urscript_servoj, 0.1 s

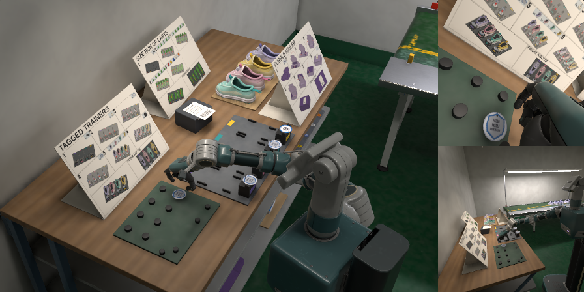R joints 60 33 -58 90 41 -74 39, 653 -93 880, 1 -1 -100, 99 14 1, 34, tips 15 13 111, 15 81 112, 6 43 74, -10 40 66, -21 39 60. Torso joints 649. Base. Camera -295 718 2115, 52 -56 -65, -73 -69 0
servoj([1.0478, 0.5781, -1.0112, 1.5744, 0.7131, -1.2921, 0.6854])
rq_move(164)
set_thumb([0.015, 0.013, 0.111])
set_index([0.015, 0.081, 0.112])
set_middle([0.006, 0.043, 0.074])
set_ring([-0.010, 0.040, 0.066])
set_little([-0.021, 0.039, 0.060])
set_torso([0.649])
set_base([0.000, 0.000, 0.0000])

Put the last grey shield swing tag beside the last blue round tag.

servoj([1.0234, 0.5638, -1.0215, 1.5564, 0.6842, -1.2605, 0.6942])
set_index([0.015, 0.081, 0.111])
set_ring([-0.010, 0.040, 0.065])
set_base([0.000, 0.000, -0.0002])
